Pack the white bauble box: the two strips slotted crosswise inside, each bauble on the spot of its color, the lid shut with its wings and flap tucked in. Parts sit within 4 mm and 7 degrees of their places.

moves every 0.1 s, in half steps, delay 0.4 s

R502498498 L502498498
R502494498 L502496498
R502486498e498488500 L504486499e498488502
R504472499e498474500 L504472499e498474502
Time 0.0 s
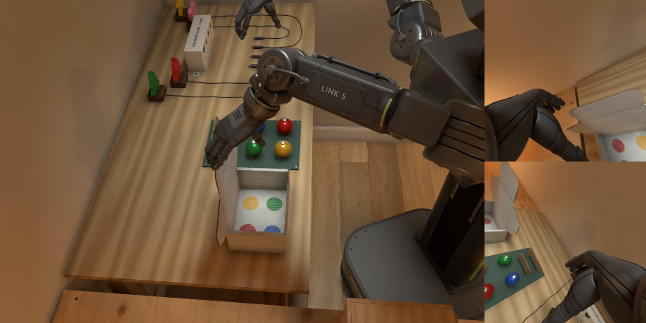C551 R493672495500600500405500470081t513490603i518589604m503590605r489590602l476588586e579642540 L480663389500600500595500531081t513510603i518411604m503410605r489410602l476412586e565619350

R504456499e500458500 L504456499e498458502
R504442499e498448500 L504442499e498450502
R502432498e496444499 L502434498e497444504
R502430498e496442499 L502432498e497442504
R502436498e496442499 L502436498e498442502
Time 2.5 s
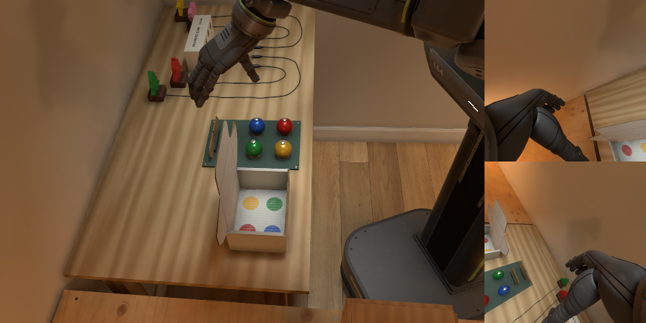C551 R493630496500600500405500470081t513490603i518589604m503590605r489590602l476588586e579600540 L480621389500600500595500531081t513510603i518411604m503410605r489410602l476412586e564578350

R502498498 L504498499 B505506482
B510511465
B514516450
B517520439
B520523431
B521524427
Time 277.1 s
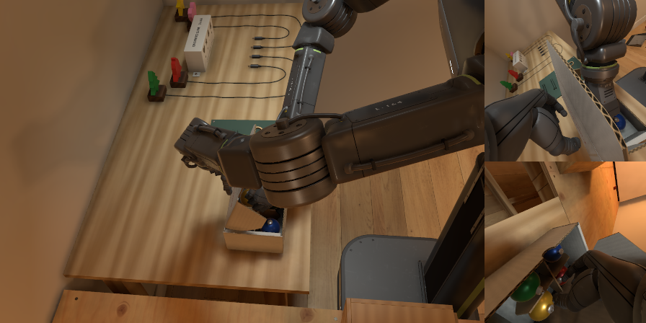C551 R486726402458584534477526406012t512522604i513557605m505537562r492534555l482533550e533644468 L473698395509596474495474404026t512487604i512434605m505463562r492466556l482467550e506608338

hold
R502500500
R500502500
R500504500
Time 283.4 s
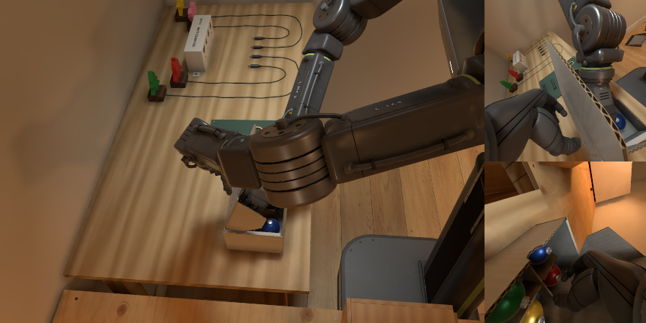C551 R481725397447584515467496406012t512522604i513557605m505537562r492534555l482533550e543654470 L473698395509596474495474404026t512487604i512434605m505463562r492466556l482467550e506608338

R501510494485508508500
R500510498
hold
R502502500
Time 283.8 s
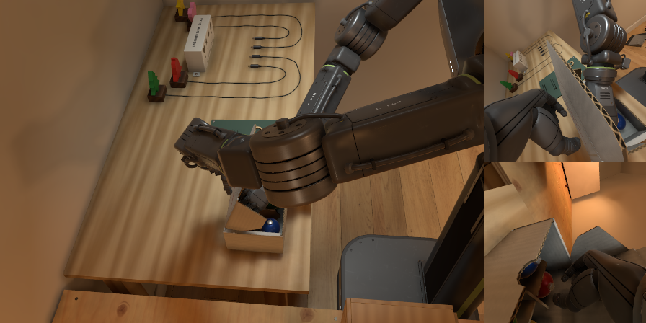C551 R480725394442581505460476412012t512522604i513557605m505537562r492534555l482533550e556663466 L473698395509596474495474404026t512487604i512434605m505463562r492466556l482467550e506608338

hold
hold
R500498500500504500500
R500500500498506502500
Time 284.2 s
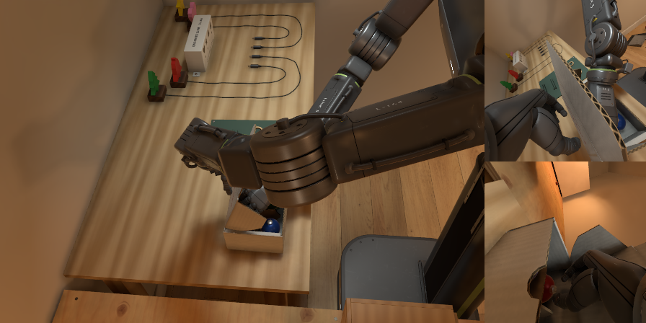C551 R480727394440580502458471414012t512522604i513557605m505537562r492534555l482533550e559665464 L473698395509596474495474404026t512487604i512434605m505463562r492466556l482467550e506608338

R500502500498510502500e510506483
R500504500498512502500
R500504500498512502500
R500504500498510502500
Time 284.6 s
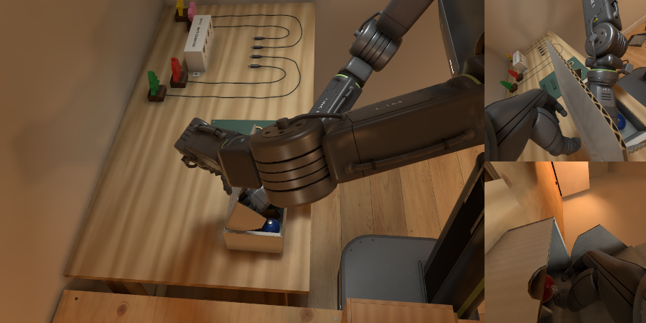C551 R479727394440580503457471414012t512522604i513557605m505537562r492534555l482533550e560666463 L473698395509596474495474404026t512487604i512434605m505463562r492466556l482467550e506608338

R500504500498508502500
R500506500
R500508500500502500500
R500508498
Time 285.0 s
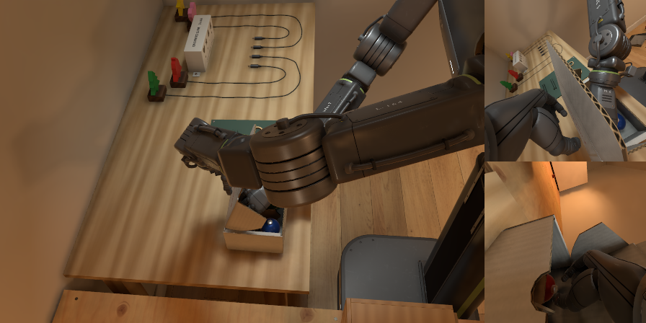C551 R479728393440579506452469418012t512522604i513557605m505537562r492534555l482533550e562667460 L473698395509596474495474404026t512487604i512434605m505463562r492466556l482467550e506608338

hold
R502502500
hold
hold
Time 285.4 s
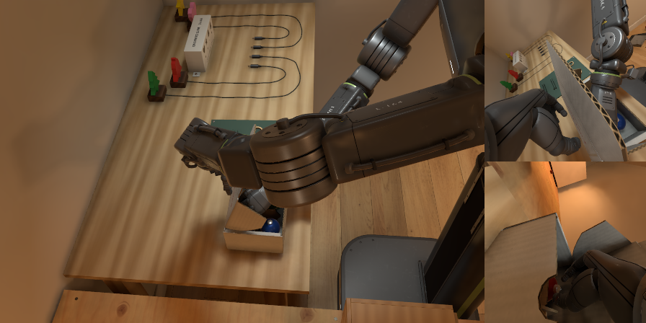C551 R479729393439579506451469419012t512522604i513557605m505537562r492534555l482533550e563667457 L473698395509596474495474404026t512487604i512434605m505463562r492466556l482467550e506608338

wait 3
Rt500505500i500496500
hold
Ri500495500
Rt500504500i500495500
Rt500504500i500495500
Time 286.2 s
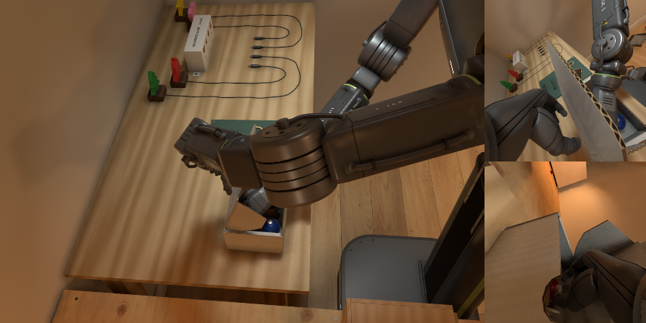C551 R479730393440579506451469419009t512524604i513555605m505537562r492534555l482533550e564668457 L473698395509596474495474404026t512487604i512434605m505463562r492466556l482467550e506608338

Rt500504500i501495500
Rt500501499i500498499
Rt501504498i501495498m500500498r500500499l501500499
Rm500500497r500500498l501500498
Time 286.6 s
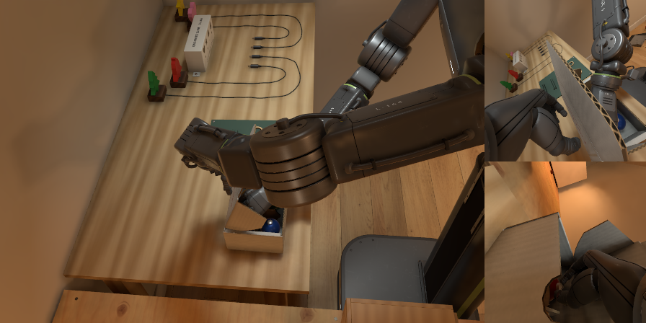C551 R479730393440579506451469419003t513528605i513551606m505537562r492534555l482533550e564667457 L473698395509596474495474404026t512487604i512434605m505463562r492466556l482467550e506608338

R504496501t501506499i501495499
Rm500500497r500500498l500500498
R502494502r500500498
Rm500500498l500501499
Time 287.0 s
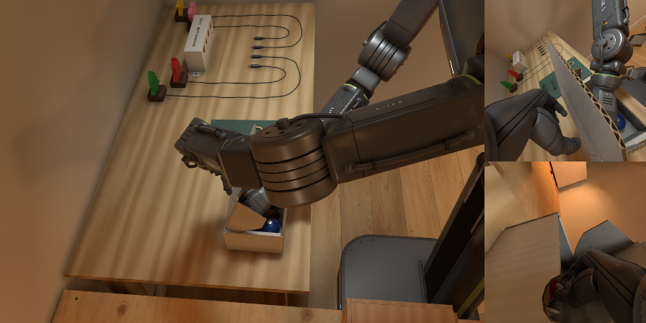C551 R479730393440579506451469419002t513528604i513549605m505537561r492534554l482533549e564667457 L473698395509596474495474404026t512487604i512434605m505463562r492466556l482467550e506608338

R502496502
hold
hold
hold
